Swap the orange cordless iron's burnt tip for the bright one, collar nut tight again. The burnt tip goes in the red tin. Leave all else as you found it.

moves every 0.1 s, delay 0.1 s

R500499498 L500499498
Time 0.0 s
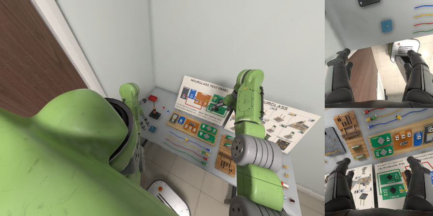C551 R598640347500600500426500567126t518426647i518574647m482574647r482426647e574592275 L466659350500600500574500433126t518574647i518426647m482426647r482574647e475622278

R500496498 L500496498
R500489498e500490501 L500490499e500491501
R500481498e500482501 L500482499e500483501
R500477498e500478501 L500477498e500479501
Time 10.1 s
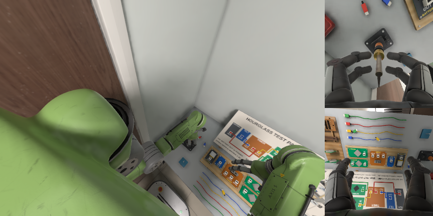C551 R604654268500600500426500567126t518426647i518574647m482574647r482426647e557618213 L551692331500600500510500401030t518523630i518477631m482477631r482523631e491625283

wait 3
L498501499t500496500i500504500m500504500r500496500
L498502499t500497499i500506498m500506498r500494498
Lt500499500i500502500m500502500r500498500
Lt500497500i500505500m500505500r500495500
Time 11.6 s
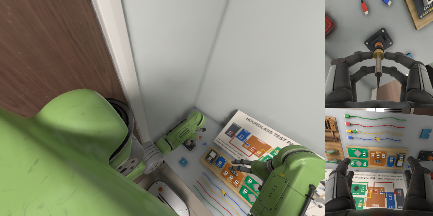C551 R604654268500600500426500567126t518426647i518574647m482574647r482426647e557618213 L551692331500600500510500401020t518518631i518482631m482489631r482511631e491625283

Lm500505500r500495500
Lt500492497i500510495m500508495r500492495
Lt500485493i500519489m500516488r500484488
Lt500498500i500501500m500502499r500498499
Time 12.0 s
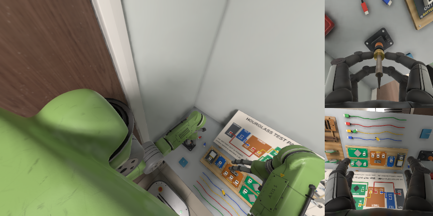C551 R604654268500600500426500567126t518426647i518574647m482574647r482426647e557618213 L551692331500600500510500401018t518517630i518483630m482494631r482506631e491625282

Lt500494497i500510495m500510494r500490494
Lt500488492i500519489m500519487r500481487
Lt500483489i500524483m500524481r500476481
Lt500484490i500524484r500477482
L500499499500495500500t500483490i500525484r500476482
L500499498500490500500
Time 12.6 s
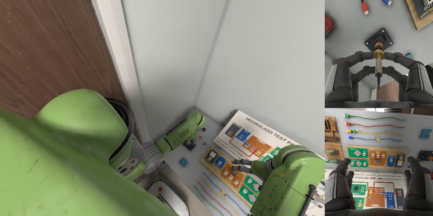C551 R604654268500600500426500567126t518426647i518574647m482574647r482426647e557618213 L551692331500600500511500401015t518515630i518484630m482495630r482505630e491625282

L500499497500483499500
L500500496500476499500t500487492i500520488m500519487r500481487
L501500495500467500500r500480487
L502499494500460500500t500485490i500522485m500522484r500478484
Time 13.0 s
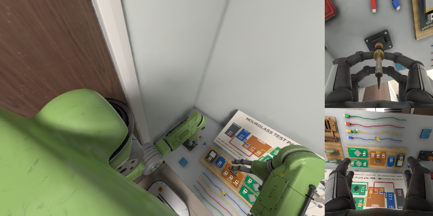C551 R604654268500600500426500567126t518426647i518574647m482574647r482426647e557618213 L551692330500600500539500408014t518514630i518485630m482495630r482505630e491626282

L504499494500452500500t500484489i500524484m500523482r500476482
L505499494500446500500
L506499496500444499500
L507499497500444499500
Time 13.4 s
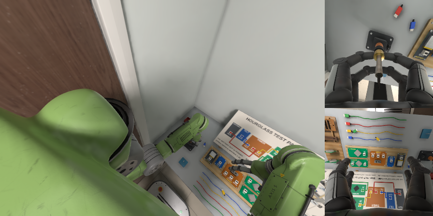C551 R604654268500600500426500567126t518426647i518574647m482574647r482426647e557618213 L554692327499600500590501457013t518514630i518485630m482495630r482505630e491629282

L508499499500443499500
L508499501500443499500
L507499503500444499500
L506499504500444500500
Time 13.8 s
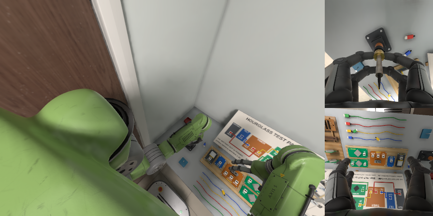C551 R604654268500600500426500567126t518426647i518574647m482574647r482426647e557618213 L557692327500600500593500537013t518514630i518485630m482495630r482505630e494632283

L505499506500443500500e507502506
L503499507500443499500e506501505
L501499508501443499500
L500499508501444500500
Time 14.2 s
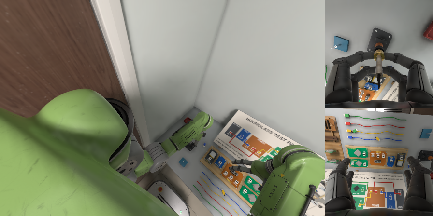C551 R604654268500600500426500567126t518426647i518574647m482574647r482426647e557618213 L560692330500600500536500593013t518514630i518485630m482495630r482505630e497633285

L498499508500444500500
L496499508500443499500
L494499507501443500500
L493499506501444500500
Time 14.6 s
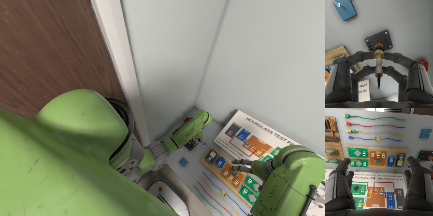C551 R604654268500600500426500567126t518426647i518574647m482574647r482426647e557618213 L559692333500600500455500589013t518514630i518485630m482495630r482505630e498635287

L492499505500444500500
L491499504500444500500
L490499502500444500500
L489499500501443500500
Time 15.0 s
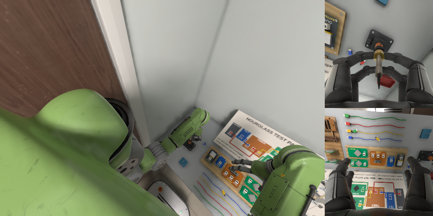C551 R604654268500600500426500567126t518426647i518574647m482574647r482426647e557618213 L557692336500600500404500527013t518514630i518485630m482495630r482505630e497638288

L490499498500444501500
L490499496500445500500
L492499496500451500500
L493499495500460500500t501488492i499519489m500519487r500481487
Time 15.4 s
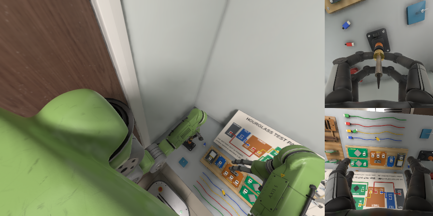C551 R604654268500600500426500567126t518426647i518574647m482574647r482426647e557618213 L553692335501600501414501449013t518514630i518485630m482495630r482505630e495641286

L495499496500471500500t500496497i500507497m500507496r500493496
L497499497499483500500t500501500i500501500m500500501r500500501
L499499499499497501500t500502500i500499500m500499500r500501500
L500499501500510501500t500502500i500499500m500499500r500501500
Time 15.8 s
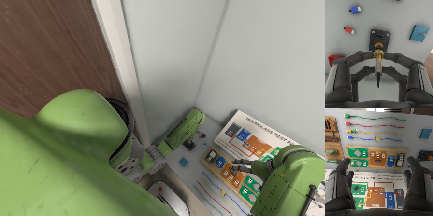C551 R604654268500600500426500567126t518426647i518574647m482574647r482426647e557618213 L552692334500600500438500422016t518515631i518484631m482494631r482506631e493643285

L502500502500523500500t500502500i500498500m500498499r500502499e502494502
L503500502500534500500t500505500i500495499m500494499r500506499
L505499503500546500500t500508500i500490499m500486499r500514499
L507500502500555500500t500506500m500487500r500513500
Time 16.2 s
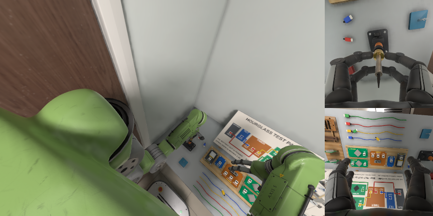C551 R604655268500600500426500567126t518426647i518574647m482574647r482426647e557618213 L553693335499600500413500451023t518520631i518480631m482490630r482510630e495642286

L509499501500559500500t500501500i500496500
L509499499500559500500t500498500i500501500
L509499497500559500500i500504500
L507499495500558500500i500504500
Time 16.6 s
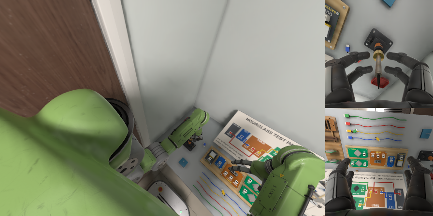C551 R604655268500600500426500567126t518426647i518574647m482574647r482426647e557618213 L557693336500600500406500534031t518522631i518475630m482479630r482521631e497640287

L505499494500559500500
L505499492500559500500
L503500490500559500500
L501499491500558500500
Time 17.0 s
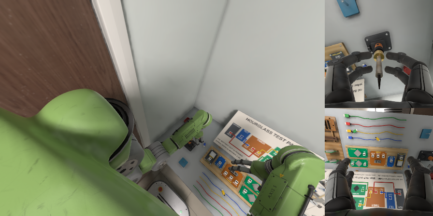C551 R604655268500600500426500567126t518426647i518574647m482574647r482426647e557618213 L560693333499600500465499594028t518522631i518478630m482479630r482521631e498637287

L499499490500558500500
L498499491500559500500
L495500491500559500500
L494499492500559500500
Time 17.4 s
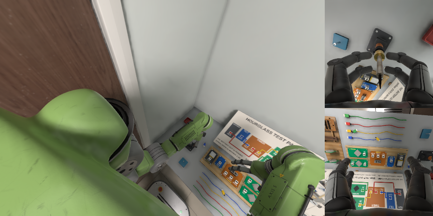C551 R604655268500600500426500567126t518426647i518574647m482574647r482426647e557618213 L559693329500600501548500587028t518522631i518478630m482479630r482521631e497636285

L492500494500558500500
L491500496500559500500
L490499497500559500500
L490499499500559500500
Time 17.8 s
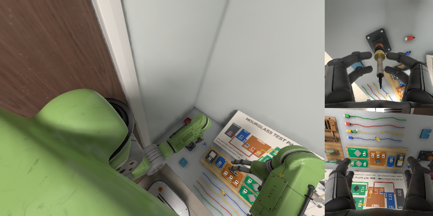C551 R604655268500600500426500567126t518426647i518574647m482574647r482426647e557618213 L556693327500600500598500520028t518522631i518478630m482479630r482521631e494634283

L491500501500558501500
L491500503500559501500
L492499505500559500500
L493499505500557500500t500498500i500502500m500503500r500497500
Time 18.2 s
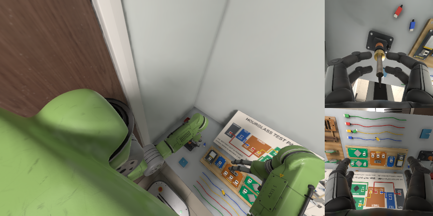C551 R604655268500600500426500567126t518426647i518574647m482574647r482426647e557618213 L553693328500600500579500438027t518522631i518478630m482479630r482521631e491631282

L495499505500550500500t500492500i500508500m500508500r500495500
L496500505500541500500t500490500i500510500m500505500r500495500
L498500504500529500500t500497500i500505500m500505500r500495500
L499499503500519500500t500503500i500499500m500505500r500495500
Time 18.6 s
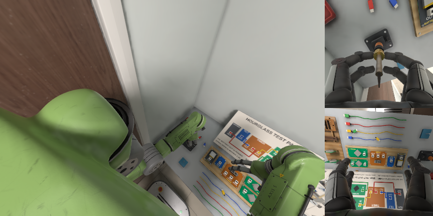C551 R604655268500600500426500567126t518426647i518574647m482574647r482426647e557618213 L551693330500600500522500402016t518515631i518484631m482484631r482517631e491629282

L499499501500509500500t500503499i500501499m500502500r500498500
Lt500495496i500511495m500508495r500492495
Lt500487492i500521488m500516489r500483489
Lt500483490i500526483m500522484r500478484
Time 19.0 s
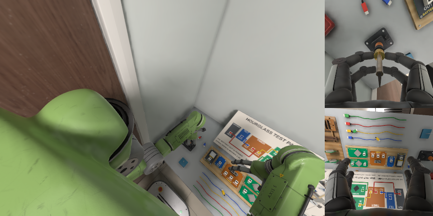C551 R604655268500600500426500567126t518426647i518574647m482574647r482426647e557618213 L551693331500600500510500401015t518516630i518485630m482490628r482511628e491628282

L500499498500498500500t500486492i500523485m500514491r500486491
L500499497500486500500t500486494i500521488m500511495r500489495
L501499495500471500500t500488494i500520489m500509496r500491496
L503499493501455500500t501489495i500518490m500508497r500492497
